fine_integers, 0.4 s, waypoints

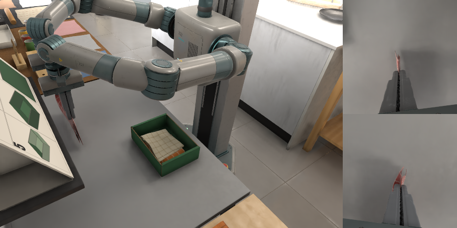R 699 -103 922, 0 0 -100, -100 2 0, 2. L 702 74 922, -1 0 -100, 100 -1 -1, 2. Base. Camera 826 874 1549, -45 -63 -64, -83 55 4
69918,-10303,92176,-21987,22417,21,237,70201,7351,92220,-22321,-22050,57,221,0,0,0

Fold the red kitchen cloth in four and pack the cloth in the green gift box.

70174,-11214,91867,-22015,22430,-11,0,70487,6527,91917,-22336,-22063,60,0,-5,1,-3
